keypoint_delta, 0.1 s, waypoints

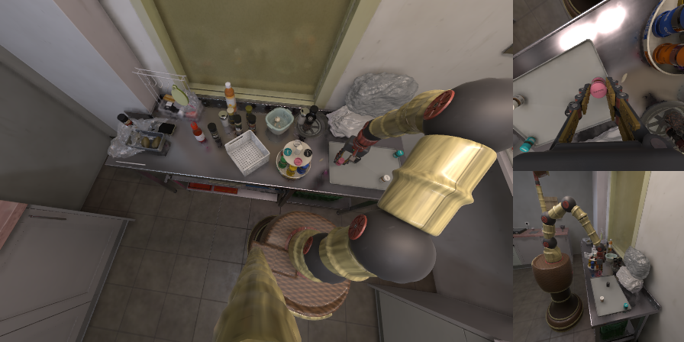R 447 824 377, 0 100 1, -86 0 51, 32. Base. Camera 928, 0 93 36, 100 0 0

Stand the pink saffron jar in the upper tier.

R473457487498500505503501493 B500500500
